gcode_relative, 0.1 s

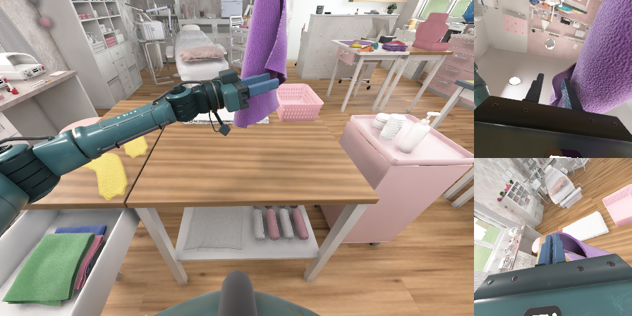R 618 -70 1383, 88 34 -34, 15 -87 -46, 3. L 574 -75 1132, 30 -94 15, 95 30 -2, 36. Base. Head 0 40. Camera 114 0 1281, 77 0 -64, 0 -100 0

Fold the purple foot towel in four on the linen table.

T1 G91 G1 X0.0 Y0.0 Z0.0 A0.0 B0.0 C0.0 S0.4
T2 G91 G1 X2.6 Y0.6 Z0.2
